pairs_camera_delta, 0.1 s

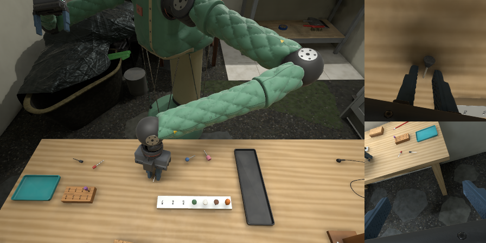R -520 -368 770, 8 100 4, -99 7 10, 110. L -101 196 693, -4 80 60, 96 19 -19, 23. Camera 1473, -2 -64 -77

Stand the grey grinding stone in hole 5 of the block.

R: position x=+0 y=+0 z=+0 rotation rx=-0.1 ry=+0.0 rz=+0.0 | L: position x=+0 y=+0 z=+0 rotation rx=-0.1 ry=-0.4 rz=+0.3 grip=-23
